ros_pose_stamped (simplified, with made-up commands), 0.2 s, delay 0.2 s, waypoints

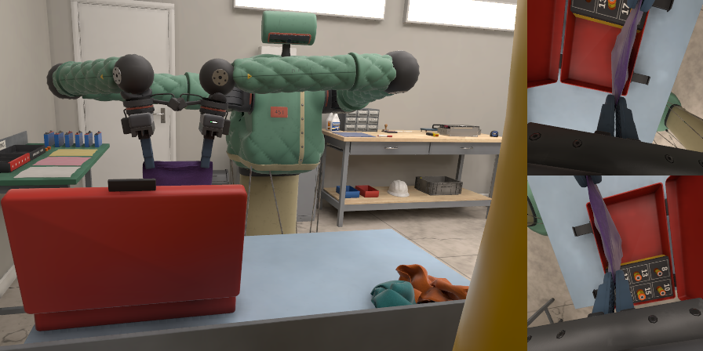R 658 -503 310, 0 14 -99, 100 0 0, 5. L 657 -371 310, 0 -14 -99, -100 0 0, 5. Base. Camera 1623 -450 504, -95 23 -22, 22 97 4
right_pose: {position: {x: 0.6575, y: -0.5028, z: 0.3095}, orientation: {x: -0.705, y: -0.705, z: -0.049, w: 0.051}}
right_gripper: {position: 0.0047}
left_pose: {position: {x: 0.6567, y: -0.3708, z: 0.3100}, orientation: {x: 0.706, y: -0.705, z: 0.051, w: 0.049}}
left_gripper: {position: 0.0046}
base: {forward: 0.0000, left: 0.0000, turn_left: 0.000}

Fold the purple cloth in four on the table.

right_pose: {position: {x: 0.6890, y: -0.4998, z: 0.2795}, orientation: {x: -0.701, y: -0.709, z: -0.049, w: 0.055}}
right_gripper: {position: 0.0005}
left_pose: {position: {x: 0.6882, y: -0.3677, z: 0.2800}, orientation: {x: 0.707, y: -0.704, z: 0.049, w: 0.050}}
left_gripper: {position: 0.0010}
